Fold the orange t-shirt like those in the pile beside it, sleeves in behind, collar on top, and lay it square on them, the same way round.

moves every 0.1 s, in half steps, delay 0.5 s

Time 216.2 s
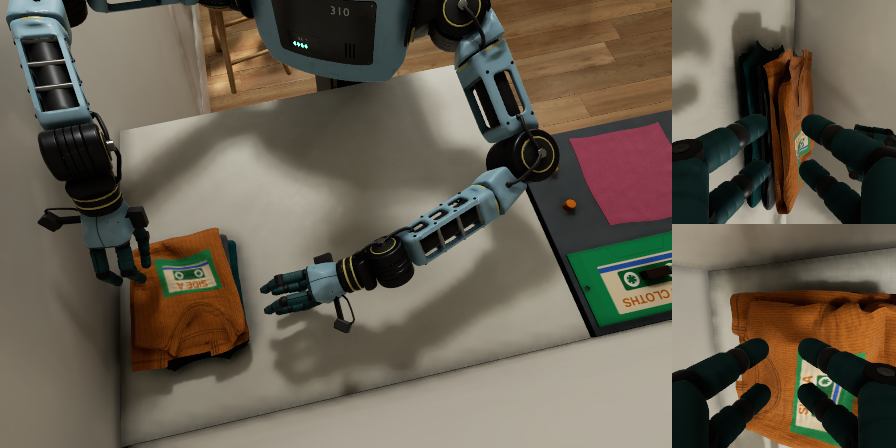C569 R407650290495585448481551584019t519482631i519518631m481518631r481482631e384597391 L466668280408530476471405492022t519519631i519481631m481481631r481519631e578648340

R509492513t500482500i500518500m500518500r500482500 L507496504t500518500i500481500m500481500r500518500
R516488520504500499500t500472500i500529500m500529500r500472500 L513492507500498498500t500529500i500470500m500470500r500529500
R522484528506500500500t500472500i500529500m500529500r500471500 L518492511t500526500i500473500m500473500r500527500
R528480536508498500500m500520499e504480507 L524488512i500482499
R533476541508498500500 L527486515500498498500
R537472548511498499500r500496499 L533484516501498496500
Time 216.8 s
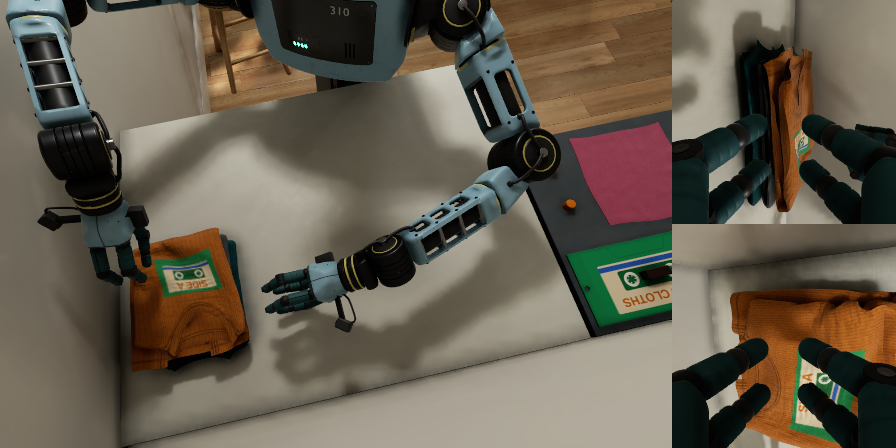C569 R407650290495586448481550585022t519481631i519519631m481519631r481481631e384597391 L466667280408530476471405492024t519521631i519480631m481480631r481520631e578648340

R542470554513498499500 L534482521
R547470559513498499500 L538480522501498496500
R549472560515498499500 L538480522501498496500
R551478562515498499500 L537478524501498496500
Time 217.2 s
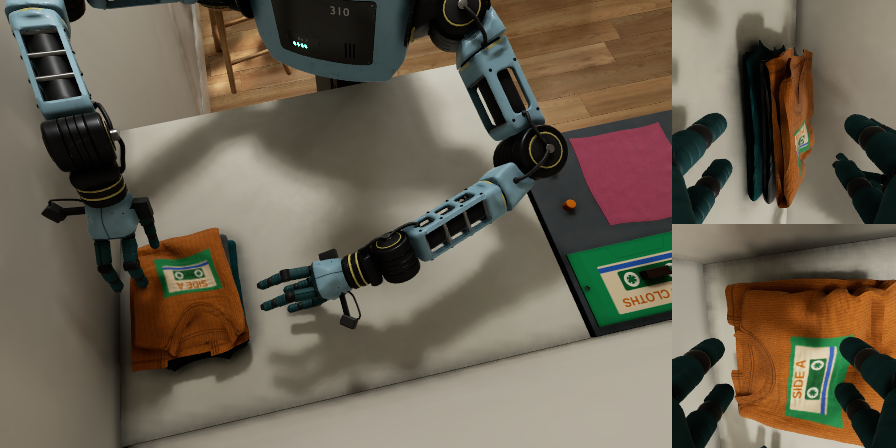C569 R410648294495587451481547586083t519450632i519548632m481549632r481452632e384595392 L469666281408531476470405492083t519550631i519451632m481451632r481549631e581646341

R551480562515500499500 L535478525501498496500
R550486564513500499500 L535478525501498496500
R550490564511498499500 L533478527501498496500
R552492564509498496500e505482512 L533478527501498496500
